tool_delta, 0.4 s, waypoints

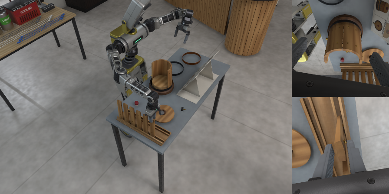R -29 1290 1005, -5 100 -5, -59 -7 -80, 24. L 216 1117 1692, -29 94 -19, 54 0 -84, 110. Base. Camera 1499, -4 73 69, 100 6 0

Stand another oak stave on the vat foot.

R500500511499501500476 L500500500500500500500 B500500500
